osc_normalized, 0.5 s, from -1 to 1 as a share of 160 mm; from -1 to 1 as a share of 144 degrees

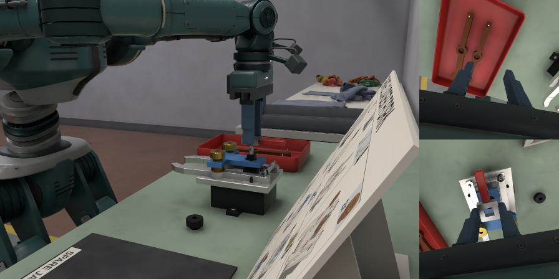R 520 -13 133, 0 0 -100, -2 -100 0, 31. L 460 242 152, 0 0 -100, 14 -99 0, 51. Base. Camera 727 -672 294, -40 89 -24, 91 40 -2

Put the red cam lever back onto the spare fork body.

[-0.004, -0.006, -0.069, 0.000, 0.000, -0.003, 0.62, 0.000, 0.000, 0.000, 0.000, 0.000, 0.000, 0.07, 0.000, 0.000, 0.000]
